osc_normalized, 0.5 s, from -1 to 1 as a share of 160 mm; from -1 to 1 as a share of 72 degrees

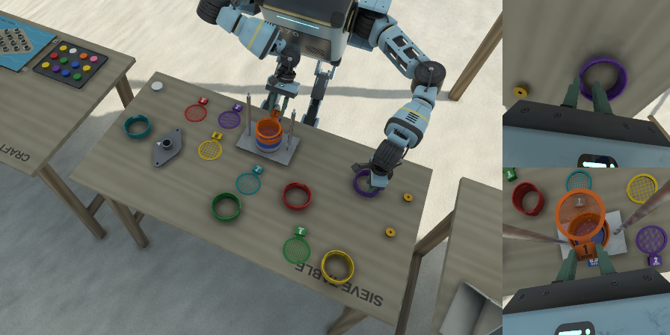R 489 56 159, 47 1 -88, 1 -100 0, 35. L 589 465 64, -1 0 -100, -96 -28 1, 24. Base. Camera 1358 346 1241, -48 -21 -85, -42 91 1

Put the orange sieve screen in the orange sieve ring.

[-0.166, -0.036, -0.130, 0.000, 0.000, 0.000, 1.00, 0.022, 0.055, -0.015, 0.001, 0.000, -0.006, 0.56, 0.000, 0.000, 0.000]
